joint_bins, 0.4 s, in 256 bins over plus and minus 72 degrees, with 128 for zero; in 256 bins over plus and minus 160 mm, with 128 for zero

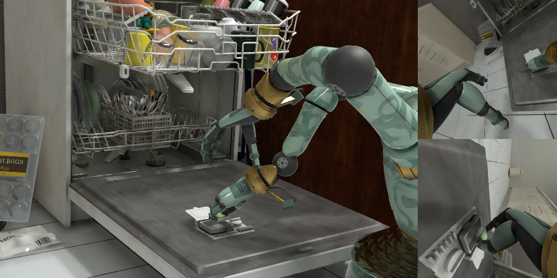R joints 112 -20 18 85 22 31 -78, 505 4 44, 56 -34 -76, 51 86 0, 11, tips 13 22 104, 13 53 105, 5 38 53. L joints 152 47 43 120 -89 -57 66, 407 178 234, 0 0 -100, -100 0 0, 81, tips 13 10 103, 18 -89 104, 3 -90 105. Torso joints 22. Camera -24 1237 550, 40 -88 -24, -90 -43 6

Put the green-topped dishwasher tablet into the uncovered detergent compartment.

120 132 132 123 131 131 119 0 128 128 128 128 128 128 128 128 128 128 128 128 128 128 128 128 255 128 128 128 128 128 128 128 128 128 128
